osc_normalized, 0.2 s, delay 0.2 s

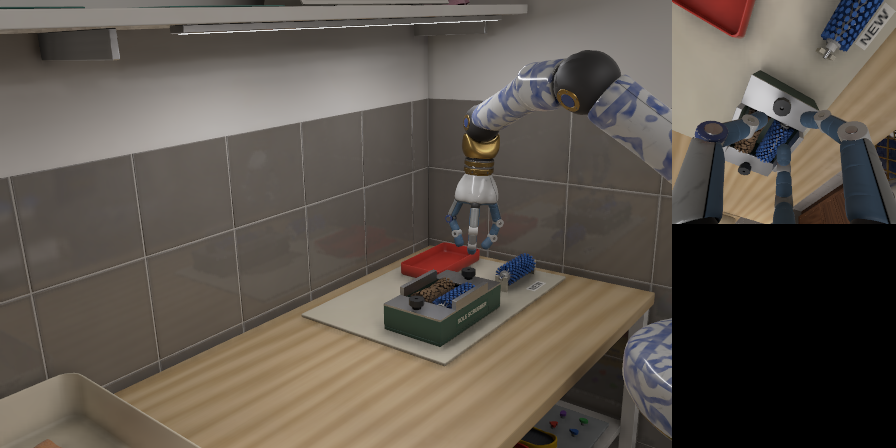R 607 -74 144, 3 7 -100, -100 -3 -3, 44, tips 0 -30 147, 26 15 147, -26 15 147. Base. Camera -127 1042 586, 69 -67 -28, -71 -70 -4

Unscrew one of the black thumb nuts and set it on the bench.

[0.017, 0.012, -0.007, -0.021, 0.013, -0.019, 0.38, 0.000, 0.000, 0.000, 0.000, 0.000, 0.000, 0.000, 0.000, 0.000, 0.000, 0.000, 0.000]
